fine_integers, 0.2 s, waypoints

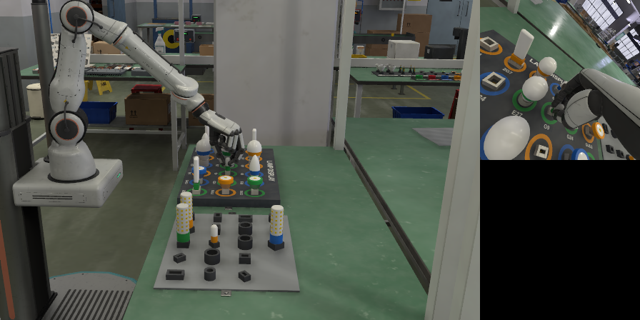R 586 90 74, 6 -6 -100, 100 -7 6, 4, tips 21 52 175, 34 75 177, 8 80 176, -14 61 80, -31 59 72. Base. Camera 679 -1632 662, -3 95 -32, 100 3 1
58588,9028,7408,22407,20819,-29,365,2138,5233,17542,3419,7493,17692,751,7964,17636,-1402,6100,7953,-3140,5909,7209,0,0,0

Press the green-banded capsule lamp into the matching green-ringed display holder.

58327,8888,6890,22473,20861,-181,0,2419,7598,16723,3140,6529,17326,762,6837,17221,-1420,6127,7945,-3093,5909,7174,10,17,4
